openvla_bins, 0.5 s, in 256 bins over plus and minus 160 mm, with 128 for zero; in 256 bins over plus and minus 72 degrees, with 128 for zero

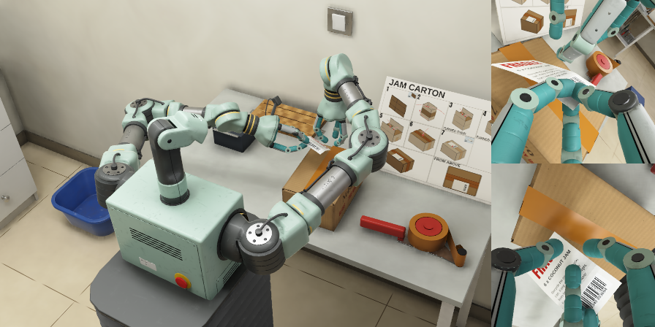R 257 -75 1839, 5 76 65, -48 59 -65, 24, tips 0 -20 147, 17 10 147, -17 10 147. L 172 -64 1823, 95 29 14, 24 -37 -90, 0, tips 0 5 145, 8 -1 146, -4 -5 146. Base. Camera 1380, -7 -75 -65

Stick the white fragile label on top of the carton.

118 133 142 129 143 141 44 128 128 128 128 128 128 128 128 128 129 153 145 118 124 134 49 128 128 128 128 128 128 128 128 128 128 128 128
